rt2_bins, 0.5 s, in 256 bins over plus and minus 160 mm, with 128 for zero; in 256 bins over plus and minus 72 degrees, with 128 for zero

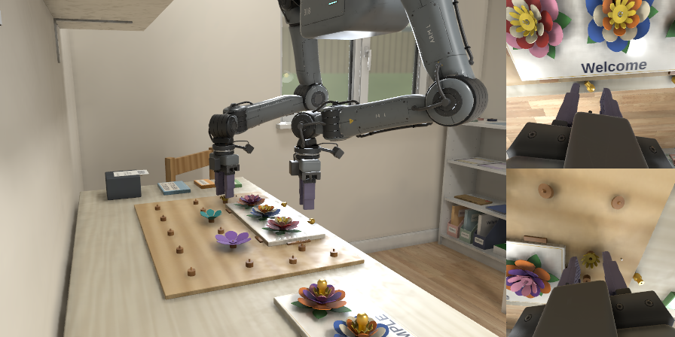R 294 -216 44, 0 0 -100, 32 -95 0, 38. L 143 41 63, 0 0 -100, -26 -97 0, 36. Base. Camera 657 1015 381, -34 -92 -20, -94 35 -1

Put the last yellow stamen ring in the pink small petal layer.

0 128 128 126 128 128 128 178 128 128 128 128 128 128 158 128 128 128
